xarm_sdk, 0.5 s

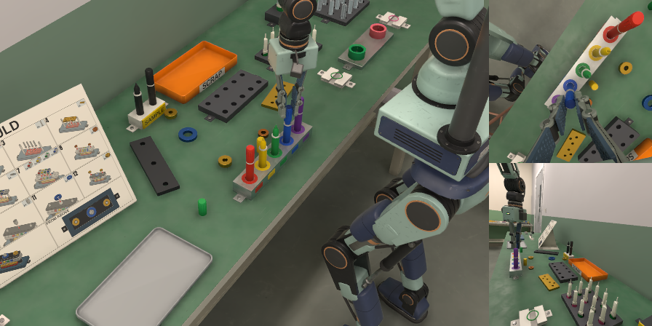R 293 238 138, 0 0 -100, 49 87 0, 17. Base. Camera -388 1126 1051, 48 -52 -70, -73 -68 1
arm.set_servo_cartesian([292.9, 238.1, 137.6, 179.8, 0.0, 150.5])
arm.set_gripper_position(106)
base.move(0.0, 0.0, 0.0)

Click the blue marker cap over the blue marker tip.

arm.set_servo_cartesian([292.5, 237.9, 129.0, 179.8, 0.0, 150.5])
arm.set_gripper_position(53)
base.move(0.0, 0.1, 0.0)
